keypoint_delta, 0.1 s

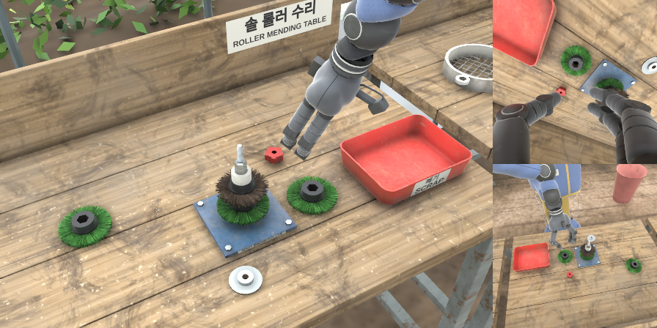R 90 579 724, -26 93 26, -58 6 -81, 48, tips 0 -36 177, 15 35 178, -15 34 178. Base. Camera 746, -3 67 74, 100 4 0

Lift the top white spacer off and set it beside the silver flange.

R482461490496497508490497500t500500500i500500500m500500500 B500500500
